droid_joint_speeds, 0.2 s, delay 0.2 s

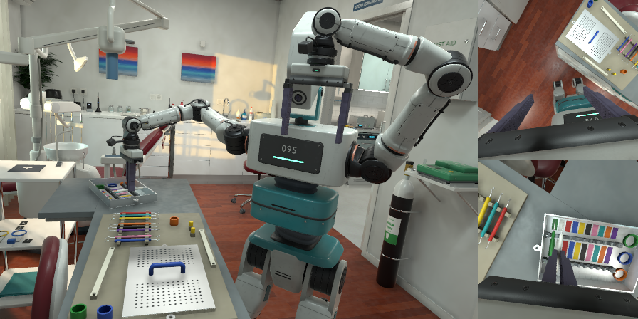R joints 62 123 -78 99 -77 76 -4, 177 -650 60, 0 0 -100, -35 -94 0, 7. L joints 156 27 -103 95 -31 104 -112, 286 103 400, 0 0 -100, 0 -100 0, 128. Torso joints 368. Base. Camera 1075 347 497, -85 -48 -21, -50 86 9

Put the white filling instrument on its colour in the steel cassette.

[0.00, 0.00, 0.00, 0.00, 0.00, 0.00, 0.00, 1.00, 0.00, 0.00, 0.00, 0.00, 0.00, 0.00, 0.00, 0.00, 0.000, 0.000, 0.000, 0.00]
